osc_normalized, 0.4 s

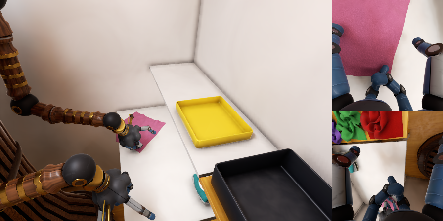R 411 -284 936, 40 7 -92, -53 83 -17, 101, tips 0 -108 178, 153 0 150, 0 12 179, 26 0 114. L 542 81 817, 48 14 -87, 83 25 50, 88, tips 0 101 179, 139 0 161, 1 -7 176, 26 0 113. Camera 395 -660 1615, 30 75 -59, 94 -35 3

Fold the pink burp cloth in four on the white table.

[0.002, -0.002, -0.001, 0.000, 0.000, 0.000, -0.02, 0.000, 0.000, 0.000, 0.000, 0.000, 0.000, 0.000, 0.000, 0.000, 0.000, 0.000, 0.000, 0.063, -0.120, 0.000, 0.000, 0.000, 0.000, 0.04, 0.000, 0.000, 0.000, 0.000, 0.000, 0.000, 0.000, 0.000, 0.000, 0.000, 0.000, 0.000]
